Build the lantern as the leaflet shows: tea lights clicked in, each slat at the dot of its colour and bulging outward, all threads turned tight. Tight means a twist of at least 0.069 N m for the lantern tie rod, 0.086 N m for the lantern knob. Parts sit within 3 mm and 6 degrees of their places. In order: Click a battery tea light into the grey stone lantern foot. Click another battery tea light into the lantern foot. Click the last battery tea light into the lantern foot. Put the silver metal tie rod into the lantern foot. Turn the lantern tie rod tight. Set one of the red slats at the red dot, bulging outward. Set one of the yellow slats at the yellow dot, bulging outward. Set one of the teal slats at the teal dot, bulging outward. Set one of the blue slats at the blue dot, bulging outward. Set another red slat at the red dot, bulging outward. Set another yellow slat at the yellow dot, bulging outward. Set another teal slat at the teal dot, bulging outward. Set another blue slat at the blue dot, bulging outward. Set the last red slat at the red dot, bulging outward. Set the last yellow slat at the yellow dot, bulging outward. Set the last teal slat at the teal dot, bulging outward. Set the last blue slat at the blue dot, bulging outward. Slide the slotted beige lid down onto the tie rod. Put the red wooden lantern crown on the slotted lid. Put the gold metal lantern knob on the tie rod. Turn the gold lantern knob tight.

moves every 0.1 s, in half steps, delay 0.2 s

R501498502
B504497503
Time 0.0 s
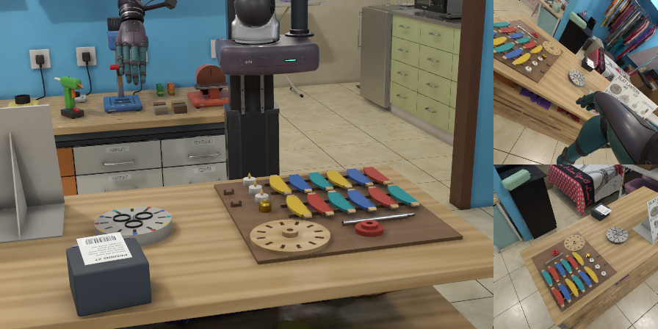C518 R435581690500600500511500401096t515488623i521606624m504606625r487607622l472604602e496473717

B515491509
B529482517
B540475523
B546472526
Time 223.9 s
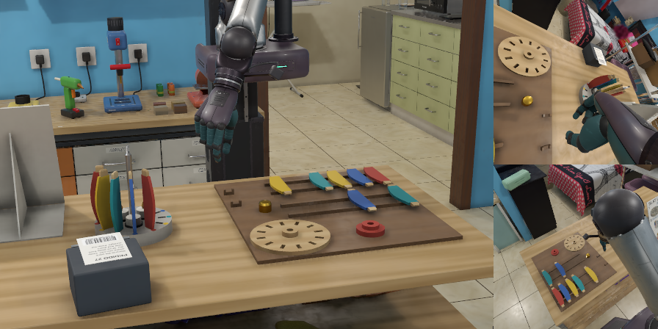C518 R490611615497598518455515412015t515526624i515568625m506544574r490540566l479539559e523486678

R580528604482574505500
R578528602481574507500
R578530602482576509500
R575534597484572508500
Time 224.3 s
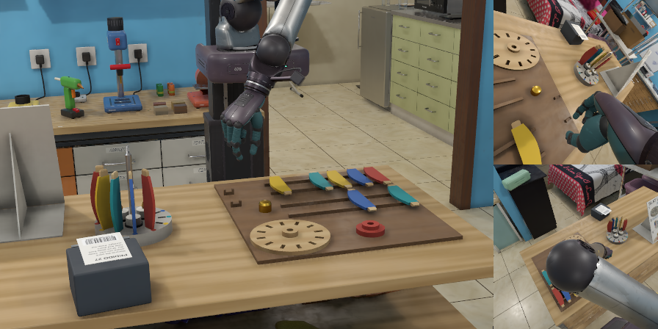C518 R503616632503600509423508436015t515526624i515568625m506544574r490540566l479539559e553495691

R565542584487562506500
R551544565492546503500
R530534540496528500500
R514520522500514500500
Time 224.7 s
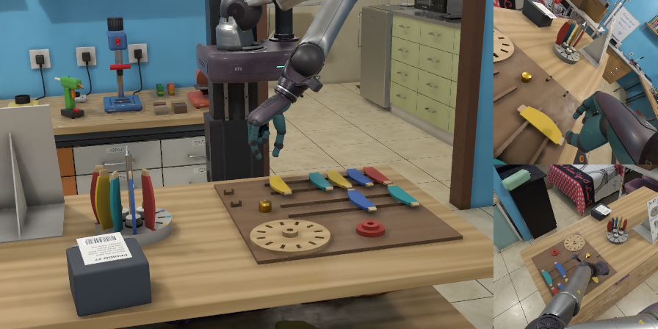C518 R514622646501600499405500469015t515526624i515568625m506544574r490540566l479539559e577515714

hold
hold
hold
hold
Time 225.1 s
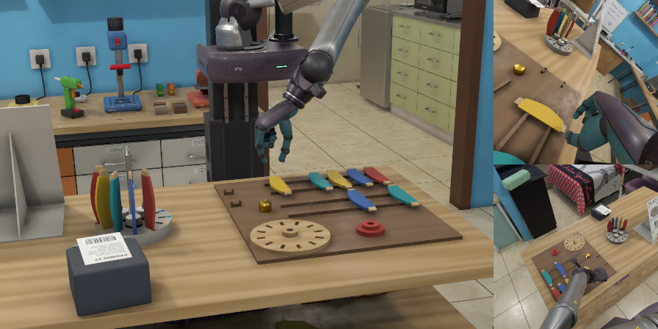C518 R517626650500600498402500478015t515526624i515568625m506544574r490540566l479539559e581521720

hold
hold
R497500499
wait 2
R496500500
hold
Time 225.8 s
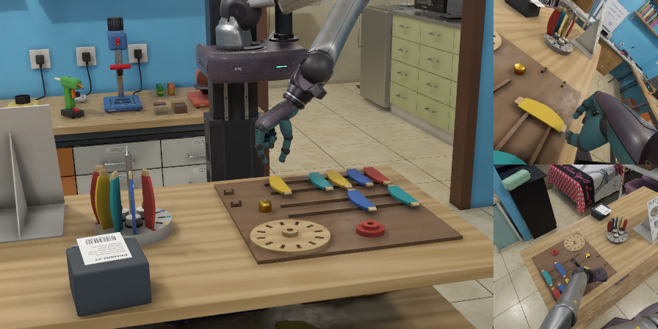C518 R517626649500600498402500478015t515526624i515568625m506544574r490540566l479539559e581521719

hold
R497526502
R497550502
R497562502
R496556500
R497536502
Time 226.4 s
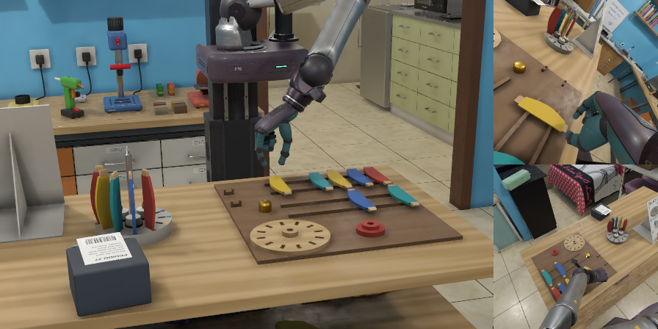C518 R517629649500600498402500478015t515526624i515568625m506544574r490540566l479539559e581523718

hold
hold
hold
hold
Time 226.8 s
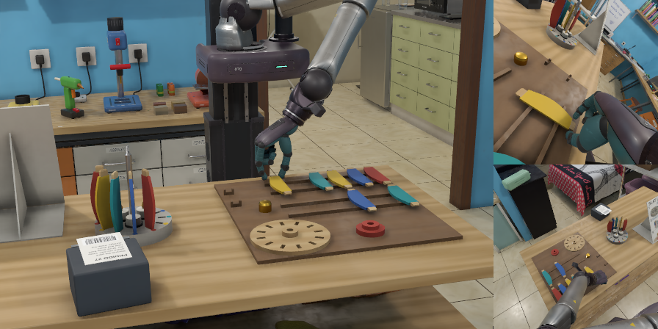C518 R517636649500600498402500478015t515526624i515568625m506544574r490540566l479539559e582528715

Rt500505500i500495500
hold
Rt500505500i500495500
Rt500504500i501495500
Rt500504500i501495500
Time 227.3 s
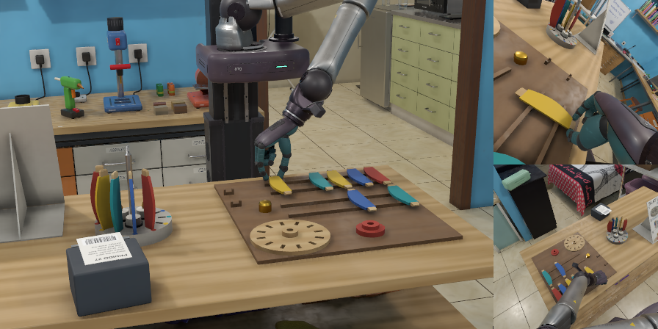C518 R517636649500600498402500478008t515531624i515563625m506544574r490540566l479539559e582528715

Rt500504500i501495500
Rt500503499i500497499m500500499r500500499
Rm500500498r500501498l500500499
R498496501t500502499m500500497l500500498
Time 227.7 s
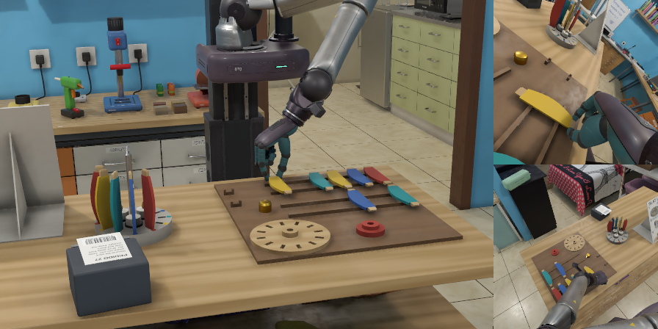C518 R516636649500600498402500478005t515532625i516560626m506544574r490540566l479539559e582528715

R498484501i500498499r500500498
R498464501
R498430501t500503499m500500499r499500498l500500499
R498398501
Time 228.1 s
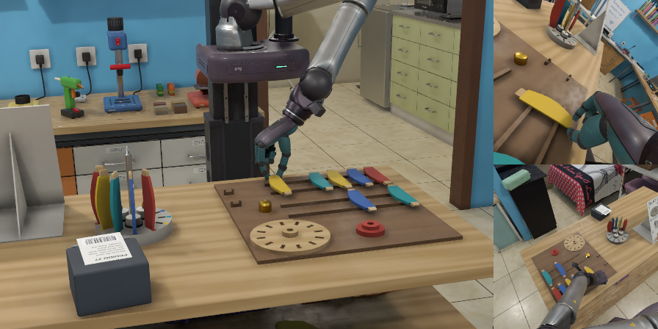C518 R517635649500600498402500478005t515532624i516560625m506544572r491540564l479539558e582528715

R498368501
R497352502
R497358502
R497378502e480438555
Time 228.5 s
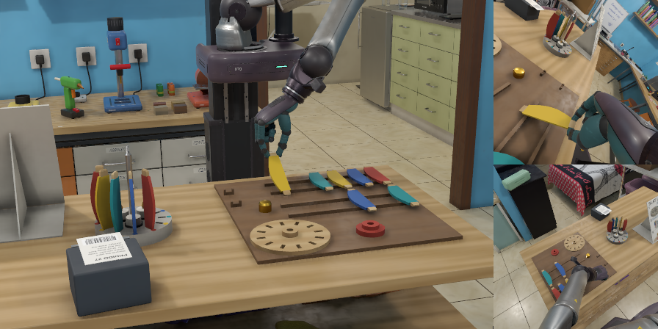C518 R517616649500600498403500478005t515532624i516560625m506544571r490540563l478540557e579515723

R497418502
R497456502
hold
hold
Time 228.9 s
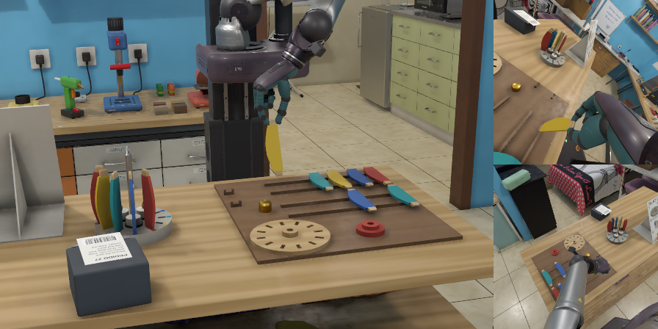C518 R517601650500600498402500478005t515532624i516560625m506544571r490540562l478540557e576506729

hold
hold
R484492482502482499500t501506499i501495499m500499498r500501499l501500499
R467486462504464500500t501507498i501494498m500500497r500501498l501501498
R449484442508444497500m500500497r500500497
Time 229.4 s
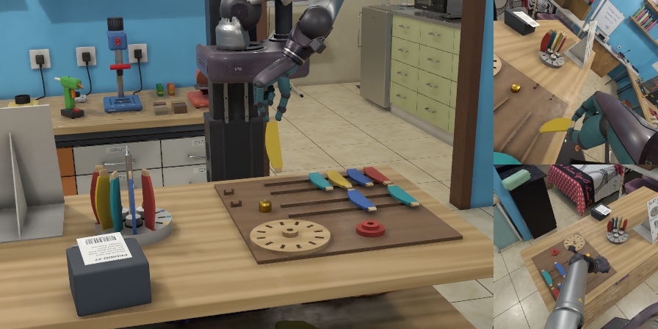C518 R516600649500600498403500478005t515532624i516560625m506544571r490540562l478540557e576506729

R440486431510432496500i501493498m500500497r500500497l500500498
R438490428513426494500m500500497r500501497l500500498
R437490426513424494500m500500497
R437490426515424493500
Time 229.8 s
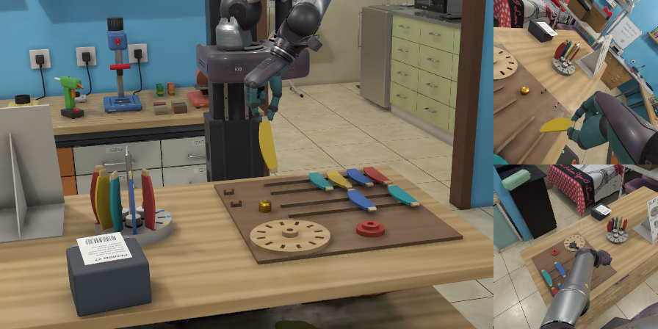C518 R510598641501600504413503450004t515533624i516560625m506544567r490541559l479540554e565493716

R437488426516424495500
R438486424517424497500
R438486424515424498500
R439486425514422500500
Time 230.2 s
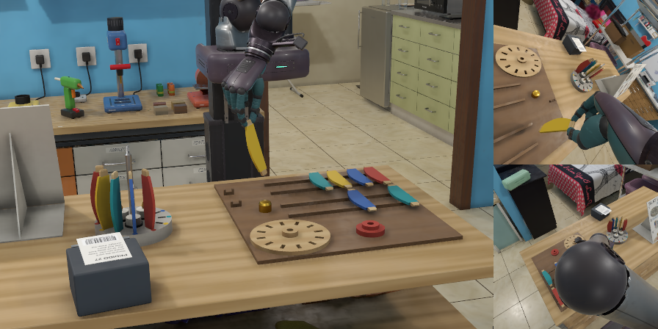C518 R500597629501599514441512420004t515533624i516560625m506544565r490542558l478540553e539478699

R439486425511422502500r500501499l500501499
R440486427506422506500
R441488429502424506500
R442488430495424508500
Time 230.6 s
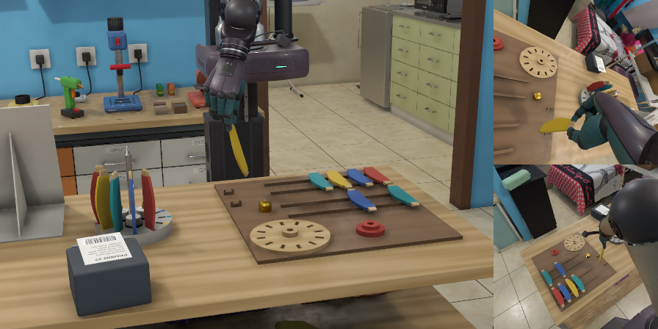C518 R492596619494598521474519405004t515533624i516560625m506544565r490542558l478541553e519474691

R441490433493422507500
R441490433487420506500
R439492434485420502500
R439490434480420498500
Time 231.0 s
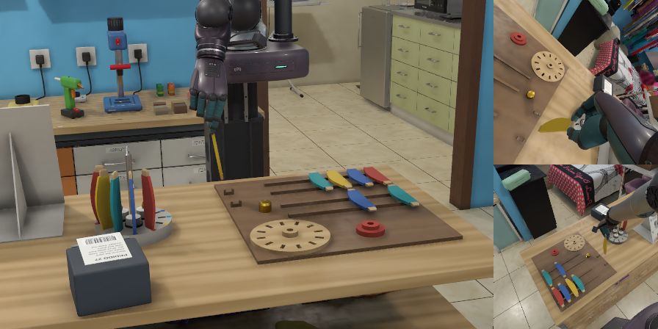C518 R481594605480597514519518404004t515533624i516560625m506544565r490543557l478541552e489476685

R438490435479420497500
R437490434480420494500
R437490434481420493500
R436494432484420494500
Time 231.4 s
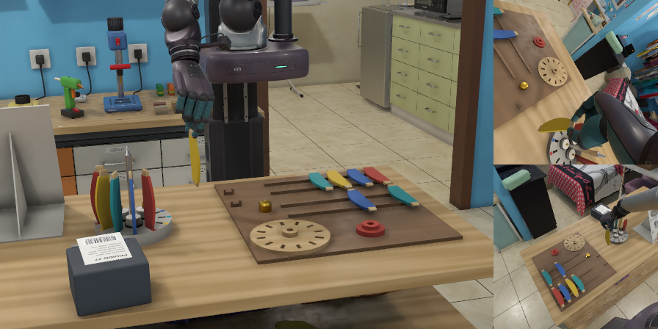C518 R472593593477597496559510420004t515533624i516560625m506544565r490543557l478541552e462486685

R437502434484422494500
R442520442488434496500
R452536454491452496500
R470534472494472499500
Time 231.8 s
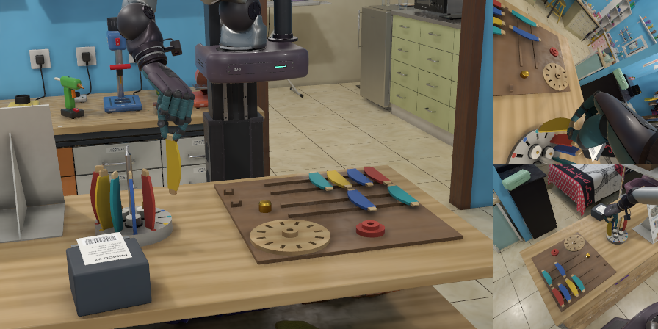C518 R462592581486597479588502452004t515533624i516560625m506544565r490543557l478541552e445505681

R487522487497486499500
hold
hold
hold
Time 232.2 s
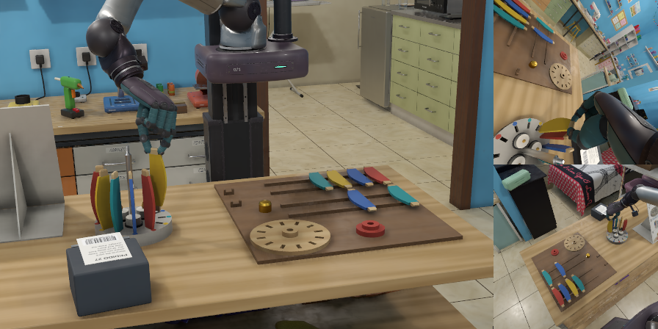C518 R457597576491596474595500467004t515533624i516560625m506544565r490543557l478541552e443514677

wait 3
R504496502
R506496501
hold
hold
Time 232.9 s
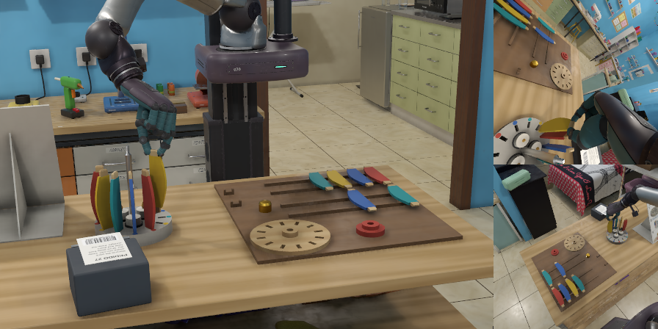C518 R457597576491596474595500468004t515533624i516560625m506544565r490543557l478541552e443514677

hold
hold
R498514508492498495500
R494528513486498490500
R494530513486498490500
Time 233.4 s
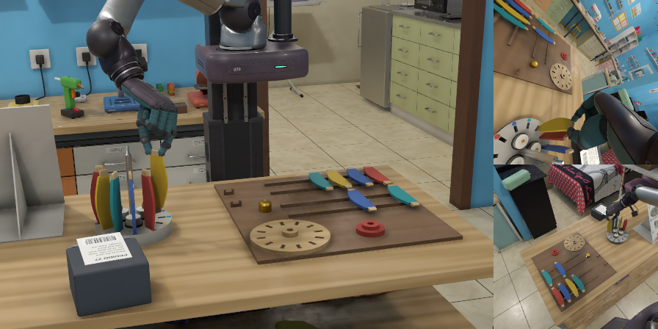C518 R458597576491596474595500468004t515533624i516560625m506544565r490543557l478541552e443514677

hold
hold
hold
hold
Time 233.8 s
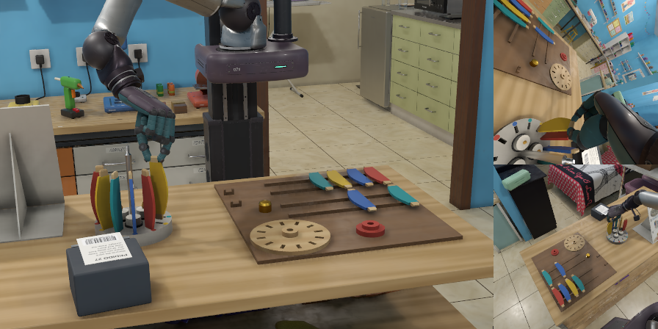C518 R457601577496595468595494469004t515533624i516560625m506544565r490543557l478541552e438518680

hold
R499500503498500501500
R501500502497502502500
R502504503
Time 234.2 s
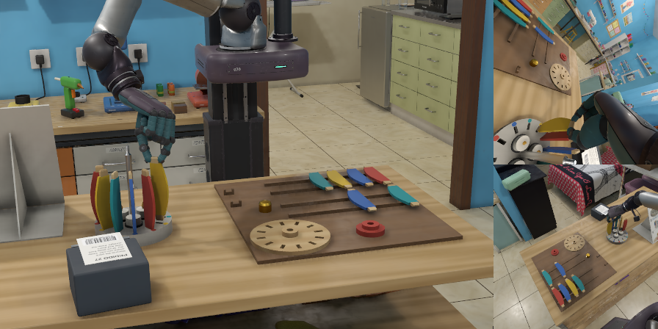C518 R457601577496595468595493469004t515533624i516560625m506544565r490543557l478541552e438518680

R502504503
R502508503
R502510503
R501512502
